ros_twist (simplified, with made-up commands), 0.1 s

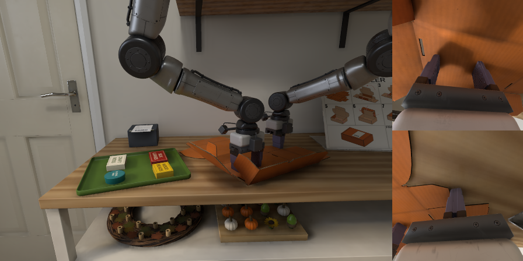R 440 -86 12, 0 0 -100, 46 -89 0, 0. L 248 85 15, 0 0 -100, 47 -88 0, 70. Base. Camera -381 241 288, 97 0 -25, -1 -100 -3

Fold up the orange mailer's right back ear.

right_twist: {linear: {x: -0.006, y: 0.016, z: 0.005}, angular: {x: 0.00, y: 0.00, z: 0.00}}
right_gripper: {position: 0.000}
left_twist: {linear: {x: 0.000, y: 0.000, z: 0.000}, angular: {x: 0.00, y: 0.00, z: 0.00}}
left_gripper: {position: 0.070}
cmd_vel: {linear: {x: 0.000, y: 0.000}, angular: {z: 0.00}}
